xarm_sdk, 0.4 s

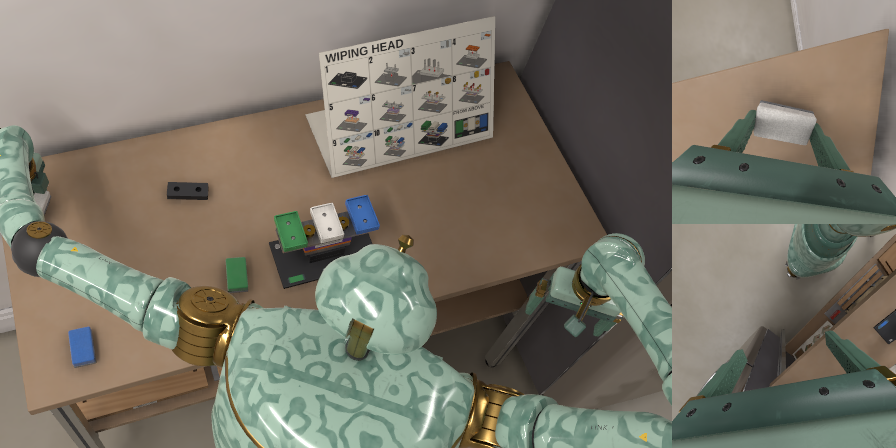R 300 -322 308, 0 0 -100, 0 100 0, 110. L 314 747 40, 1 0 -100, 98 18 1, 72. Base. Camera -357 3 1506, 50 7 -86, 30 -95 9
right.set_servo_cartesian([300.1, -322.3, 307.5, -180.0, 0.0, -179.9])
right.set_gripper_position(850)
left.set_servo_cartesian([314.3, 746.7, 39.6, 179.5, 0.0, 100.1])
left.set_gripper_position(556)
base.move(0.0, 0.0, 0.0)

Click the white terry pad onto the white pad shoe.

right.set_servo_cartesian([299.6, -322.9, 307.4, -180.0, 0.0, -179.9])
left.set_servo_cartesian([335.1, 648.4, 78.0, 179.6, 0.2, 103.8])
left.set_gripper_position(480)
base.move(0.1, -0.2, 0.0)
